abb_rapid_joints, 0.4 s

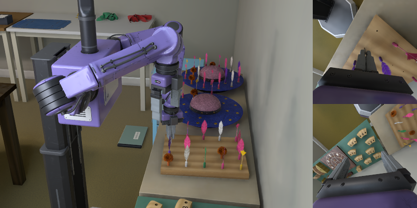R joints 163 65 46 108 73 134 -171, 403 -332 439, 0 0 -100, 39 92 0, 94. L joints 107 31 52 123 -75 -68 45, 364 90 83, 0 0 -100, 89 46 0, 6. Torso joints 756. Base. Camera 547 -1324 965, -15 88 -45, 98 17 0
T_ROB_R: MoveAbsJ [162.9,64.9,46.0,107.9,72.6,134.2,-170.6], vmax, fine, tool0;
T_ROB_R: g_MoveTo 94.0;
T_ROB_L: MoveAbsJ [106.8,30.6,52.4,123.0,-74.7,-68.0,44.9], vmax, fine, tool0;
T_ROB_L: g_MoveTo 6.0;
Set_torso [755.5];
Set_base [0.0,0.0,0.0];

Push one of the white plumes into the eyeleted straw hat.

T_ROB_R: MoveAbsJ [162.8,64.8,46.1,107.9,72.6,134.1,-170.6], vmax, fine, tool0;
T_ROB_L: MoveAbsJ [114.9,40.8,49.7,128.7,-69.5,-71.3,49.9], vmax, fine, tool0;
T_ROB_L: g_MoveTo 0.0;
